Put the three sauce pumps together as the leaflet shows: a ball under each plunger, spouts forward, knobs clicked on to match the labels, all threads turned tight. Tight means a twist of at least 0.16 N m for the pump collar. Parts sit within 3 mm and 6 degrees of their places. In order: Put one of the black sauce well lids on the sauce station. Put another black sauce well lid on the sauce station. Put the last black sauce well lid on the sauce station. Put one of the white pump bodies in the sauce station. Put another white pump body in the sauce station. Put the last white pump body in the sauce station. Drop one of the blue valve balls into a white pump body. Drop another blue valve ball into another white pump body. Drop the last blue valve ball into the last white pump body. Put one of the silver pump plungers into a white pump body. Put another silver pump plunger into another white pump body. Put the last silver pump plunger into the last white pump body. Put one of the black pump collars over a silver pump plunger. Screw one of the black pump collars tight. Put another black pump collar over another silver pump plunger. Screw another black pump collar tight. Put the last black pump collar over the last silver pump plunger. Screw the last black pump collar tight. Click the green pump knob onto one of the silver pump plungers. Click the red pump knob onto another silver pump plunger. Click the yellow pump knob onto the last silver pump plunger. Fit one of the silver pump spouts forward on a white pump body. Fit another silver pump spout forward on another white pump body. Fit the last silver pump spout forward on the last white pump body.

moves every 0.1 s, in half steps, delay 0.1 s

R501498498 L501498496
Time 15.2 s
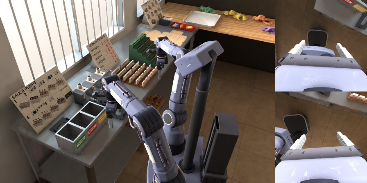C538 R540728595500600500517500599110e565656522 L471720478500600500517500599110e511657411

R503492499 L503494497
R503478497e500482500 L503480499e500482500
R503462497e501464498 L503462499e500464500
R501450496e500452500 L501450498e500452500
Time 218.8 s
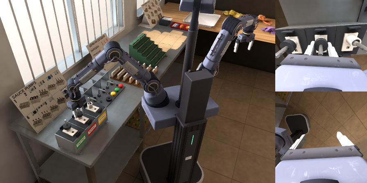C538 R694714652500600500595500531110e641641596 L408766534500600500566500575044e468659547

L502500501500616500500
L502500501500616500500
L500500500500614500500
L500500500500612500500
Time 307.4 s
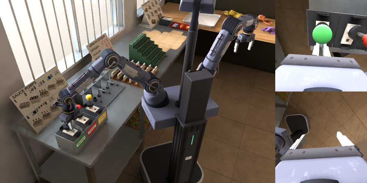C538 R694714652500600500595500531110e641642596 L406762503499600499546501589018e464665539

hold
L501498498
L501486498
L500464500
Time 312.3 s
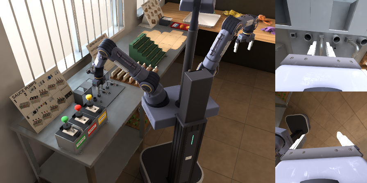C538 R694714652500600500595500531110e641641596 L428788624495600502546500589032e456670578

hold
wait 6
L501498496
hold
hold
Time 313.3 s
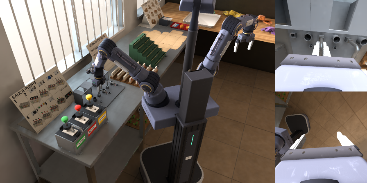C538 R694714652500600500595500531110e641641596 L428788624495600503546500589011e456670578

L501480496
L501458496
L501430496
L501410498
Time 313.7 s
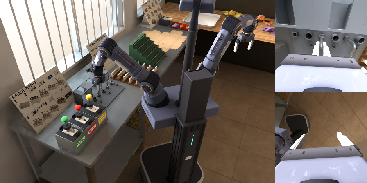C538 R694714652500600500595500531110e641641596 L428783624495600502546500589011e457668577

L502390501
L502386494
L498388480
L497394461499500497500
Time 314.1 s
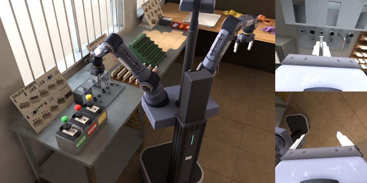C538 R694714652500600500595500531110e641641596 L428761623494600503546500589011e466658571

L494410437499500496500
L493424415500502494500
L492442400
L491452391499500496500
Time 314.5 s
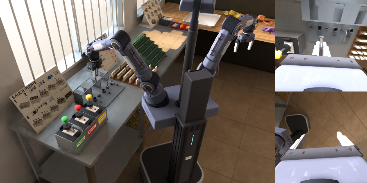C538 R694714652500600500595500531110e641641596 L426743609497600503547499588011e478650562

L490462389499500496500
L490468389500502494500
L490470389
L490470389499500496500
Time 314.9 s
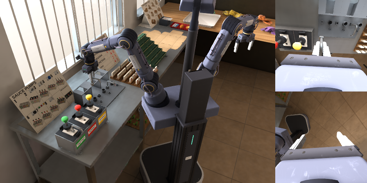C538 R694714652500600500595500531110e641641596 L424736587501600503547497588011e488645556

L490468389499500496500
L489468386
L489468384499502496500
L490470387
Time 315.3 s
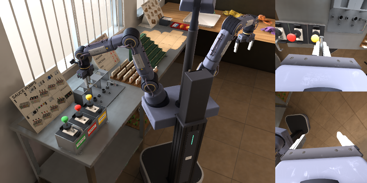C538 R694714652500600500595500531110e641641596 L422729564503600503547496588011e493643555

L491472385499500496500
L490480387499500496500
L490500387500502494500
L490526395
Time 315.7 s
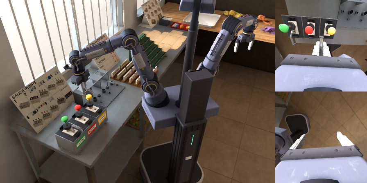C538 R694714652500600500595500531110e641641596 L420724541506600503548494588011e490644555

L492564425499500496500e454526480
L496592456
L500610481
L499608496
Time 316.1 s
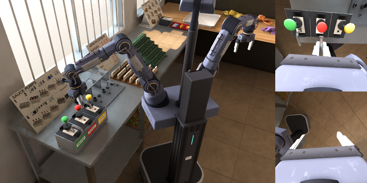C538 R694714652500600500595500531110e641642596 L418739527509599504548492587011e481649551

L501590503
L501564503
L502534501
L503512499
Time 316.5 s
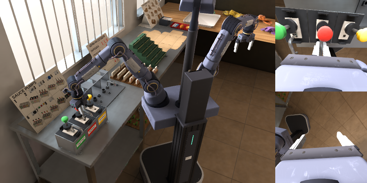C538 R694714652500600500595500531110e641641596 L418756527509600503548493587011e473654550

hold
hold
L499504502
L497510501500502500500
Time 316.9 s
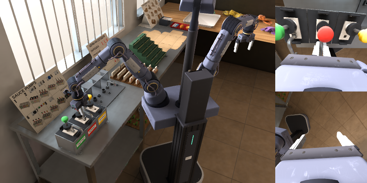C538 R694714652500600500595500531110e641641596 L418757527509600503548493588011e473654549

L497510501
L496504499
L496502499
L496502499
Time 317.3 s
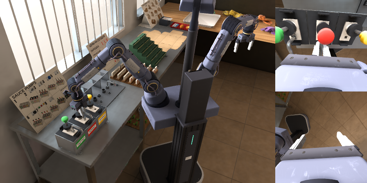C538 R694714652500600500595500531110e641641596 L417758527509600503549493587011e472655549

L500504500498500506500
L504506499496500511500
L508506501495500515500
L510508501495500513500
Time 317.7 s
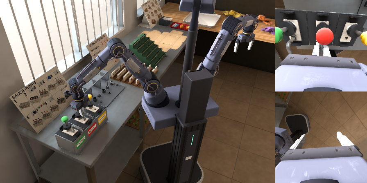C538 R694714652500600500595500531110e641641596 L418760527505600502549496587011e473655549

L506510502497496508500
L502510505499492502500
L501506504
hold
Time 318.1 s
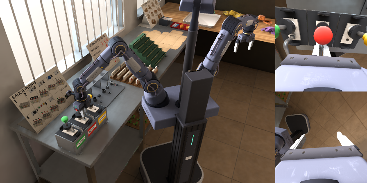C538 R694714652500600500595500531110e641641596 L419762528500600500546500589011e475653550

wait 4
L501500503
hold
hold
hold
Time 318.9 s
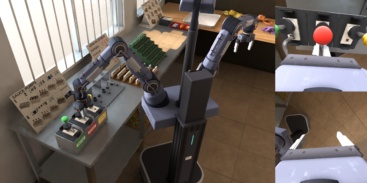C538 R694714652500600500595500531110e641641596 L419762528500600500546500589011e475653550

L500500500500500500517
hold
hold
hold
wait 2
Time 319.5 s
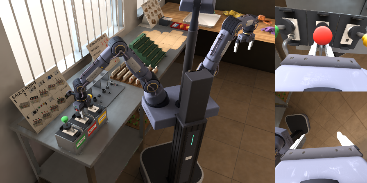C538 R694714652500600500595500531110e641641596 L419762528500600500546500589028e475653550

L500486500
L500464500
L501434503
L503408510
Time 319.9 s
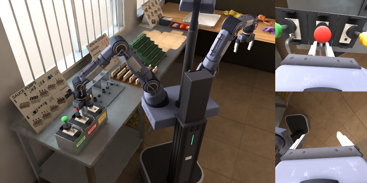C538 R694714652500600500595500531110e641641596 L419757528500600500546500589028e476652551

L508406532
L512420563502500501500
L517454593502500501504
L520482606
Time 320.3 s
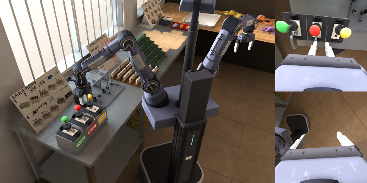C538 R694714652500600500595500531110e641641596 L421739540499600501546500589028e489645554

L521506611
L522518613502500501500
L520524613
L522524609
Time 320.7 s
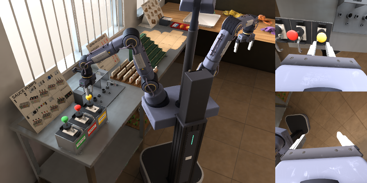C538 R694714652500600500595500531110e641641596 L425742561498600501546500589032e493643555

L521526611501500503500
L522526613
L521524611
L521524611
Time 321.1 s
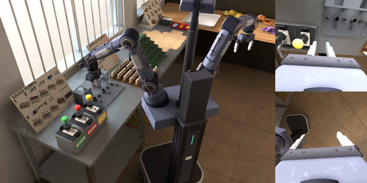C538 R694714652500600500595500531110e641641596 L429747583497600501546500589032e491644556

L520526613
L520524613502500501500e449524520
L521524611
L522524609501500503500
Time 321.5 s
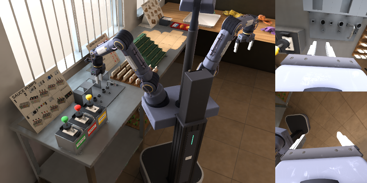C538 R694714652500600500595500531110e641641596 L434752607497600501546500589032e481648559

L521524611
L521524611
L520530606502500501500
L519540604
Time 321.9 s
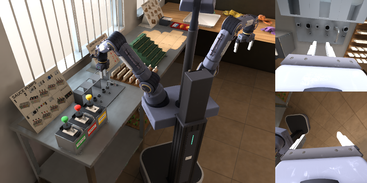C538 R694714652500600500595500531110e641641596 L438757630496600501546501589032e471654569

L517556593503500503500
L515572579e463554572
L513578555e467554558
L505570529
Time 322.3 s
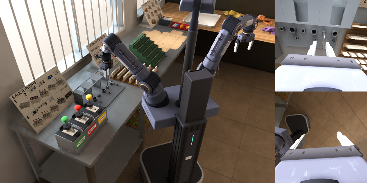C538 R694714652500600500595500531110e641641596 L442770648495600502546501589032e463664584

L501546509
L501520498
hold
hold
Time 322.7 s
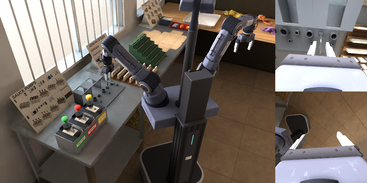C538 R694714652500600500595500531110e641642596 L442778651495600503546500589032e460670590

hold
hold
hold
L499498497
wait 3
L499518497
L499538497498500499500
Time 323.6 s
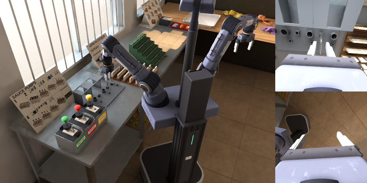C538 R694714652500600500595500531110e641642596 L442778651495600503546500589032e460670590

L498550499
L498546499
L499528497
hold
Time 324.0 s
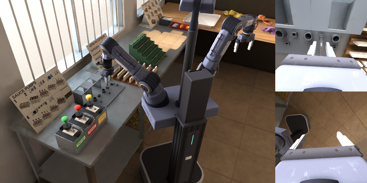C538 R694714652500600500595500531110e641642596 L441787651495600502546501589032e458675594

hold
L501498498500500500468
hold
hold
hold
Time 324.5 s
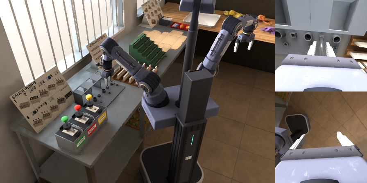C538 R694714652500600500595500531110e641642596 L441788651495600502546501589031e457676594

hold
hold
hold
hold
L501482498
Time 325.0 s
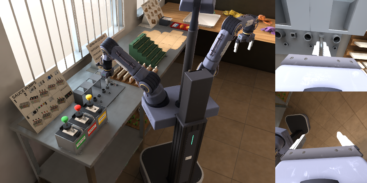C538 R694714652500600500595500531110e641642596 L441788651495600502546501589011e457676594

L502462494
L503442473
L502436446501500498500
L501442418501502496500
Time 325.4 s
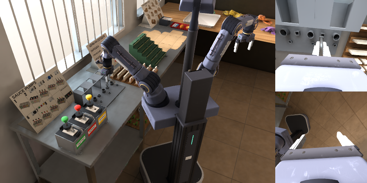C538 R694714652500600500595500531110e641642596 L442780648495600502546501589011e459672591

L502458401500502494500
L502466391
L501468388499500496500e532458420
L502470391500500494500
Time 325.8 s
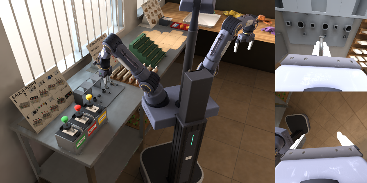C538 R694714652500600500595500531110e641642596 L442771627498600503547499588011e465660575

L503470387500502494500
L503470387499502496500
L501470386499502496500
L501470386499500496500
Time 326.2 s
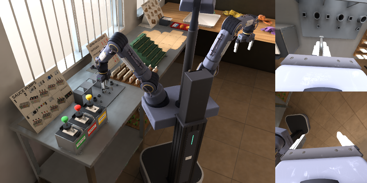C538 R694714652500600500595500531110e641642596 L442765604501600503548497588011e474652561

L501470388499500496500
L500472390499500496500
L499470387499502496500
L494470390498502495500
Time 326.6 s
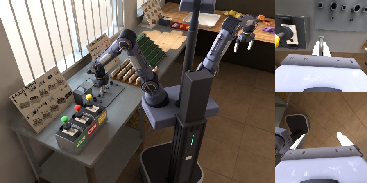C538 R694714652500600500595500531110e641642596 L442760582504600503547495588011e487646555

L483470390498502495500
L465474399500502494500
L450480411500502494500
L455502436
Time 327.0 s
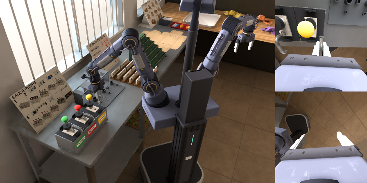C538 R694714652500600500595500531110e641642596 L435753558509600503549493587011e490645554

L469522460
L487522483
hold
L500500500500500500500
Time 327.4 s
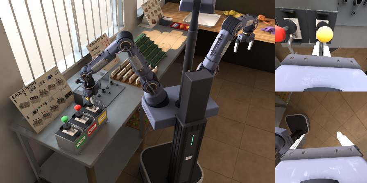C538 R694714652500600500595500531110e641642596 L431757553510600502549493587011e485647554

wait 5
L502500501
hold
hold
hold
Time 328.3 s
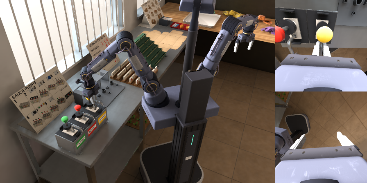C538 R694714652500600500595500531110e641642596 L431757553510599502549493587011e484647553

L500506500
L500512500
L500512500
L496504499
L494502498
